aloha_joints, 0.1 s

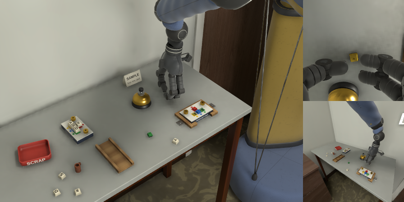R joints 91 34 129 129 57 -31 92, 178 -668 24, 6 -12 -99, 93 36 2, 17, tips 0 -20 159, 15 19 160, -15 19 160. Torso joints 815. Camera 1293 -825 919, -77 7 -64, 9 100 0
[1.593, 0.599, 2.253, 2.255, 0.999, -0.542, 1.610, 0.11, 0.000, -0.020, 0.159, 0.015, 0.019, 0.160, -0.015, 0.019, 0.160, 0.815]

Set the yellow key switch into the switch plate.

[1.576, 0.601, 2.277, 2.240, 0.987, -0.553, 1.623, 0.11, 0.000, -0.020, 0.159, 0.015, 0.019, 0.160, -0.015, 0.019, 0.160, 0.815]
